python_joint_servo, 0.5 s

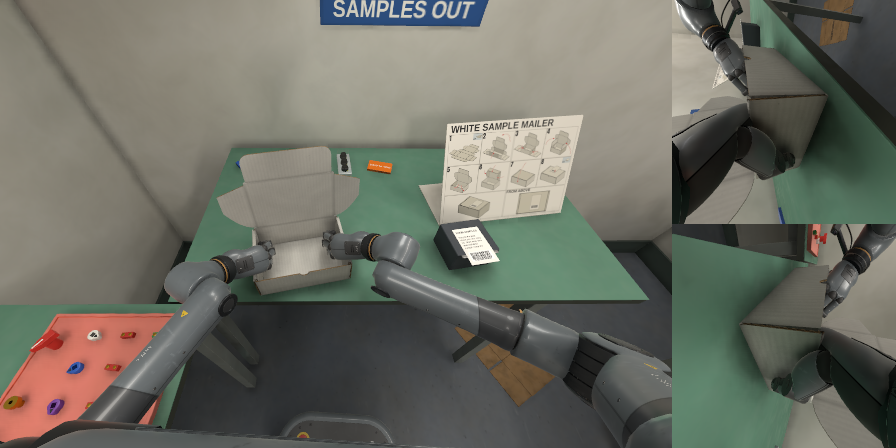R joints 28 38 -62 100 28 -22 -47, 572 22 38, 76 13 -64, -18 98 -2, 11, tips 20 35 123, 25 62 123, 6 64 122, -14 66 121. L joints -15 33 -18 119 29 -34 -67, 515 244 38, 72 22 -66, -29 96 0, 5, tips 18 -37 123, 24 -58 124, 6 -59 124, -14 -59 120. Torso joints 679. Base. Head 3 50. Camera 123 20 651, 65 2 -76, 5 -100 1
right.servo_j([0.490, 0.661, -1.076, 1.741, 0.497, -0.376, -0.827])
right.gripper.move(0.011)
right.move_thumb(0.020, 0.035, 0.123)
right.move_index(0.025, 0.062, 0.123)
right.move_middle(0.006, 0.064, 0.122)
right.move_ring(-0.014, 0.066, 0.121)
left.servo_j([-0.268, 0.583, -0.320, 2.082, 0.514, -0.596, -1.175])
left.gripper.move(0.005)
left.move_thumb(0.018, -0.037, 0.123)
left.move_index(0.024, -0.058, 0.124)
left.move_middle(0.006, -0.059, 0.124)
left.move_ring(-0.014, -0.059, 0.120)
torso.move(0.679)
base.move(0.000, 0.000, 0.000)
head.move(0.050, 0.872)

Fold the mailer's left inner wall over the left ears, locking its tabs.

right.servo_j([0.510, 0.685, -1.111, 1.708, 0.546, -0.290, -0.872])
right.gripper.move(0.000)
right.move_thumb(0.020, 0.042, 0.121)
left.servo_j([-0.275, 0.587, -0.348, 2.023, 0.527, -0.486, -1.243])
left.gripper.move(0.011)
left.move_thumb(0.018, -0.033, 0.123)
left.move_index(0.025, -0.061, 0.124)
left.move_middle(0.006, -0.062, 0.124)
left.move_ring(-0.014, -0.062, 0.120)
torso.move(0.677)
